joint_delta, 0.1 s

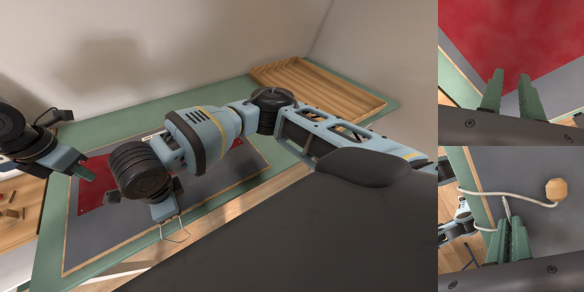R joints 109 9 -87 113 78 -97 13, 362 26 29, -1 -1 -100, 100 -1 -1, 6. L joints 118 42 -81 104 87 -96 17, 519 199 95, 1 0 -100, -70 -71 0, 21. Torso joints 316. Base. Camera 207 -34 448, 53 -28 -80, -46 -89 0

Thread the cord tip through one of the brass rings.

R499501497498495502498494 L500499500498500500499500 B500500500
